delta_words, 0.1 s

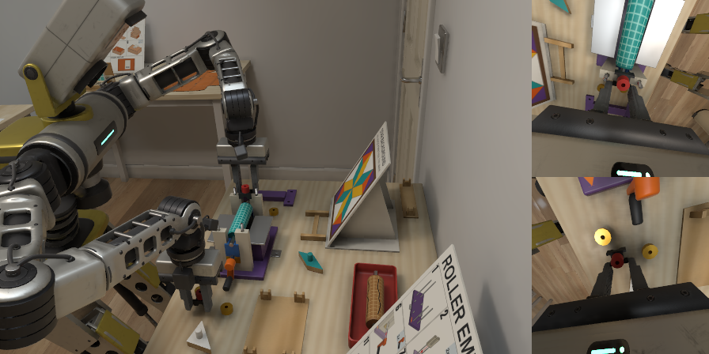R -185 628 636, 0 100 0, 98 0 -19, 29. L -89 533 908, 0 100 0, -98 0 19, 29. Base. Camera 1456, -4 49 87, 100 8 0

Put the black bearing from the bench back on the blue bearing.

R up 39 tipaway 0 close 28 L right 0 tipaway 0 close 27
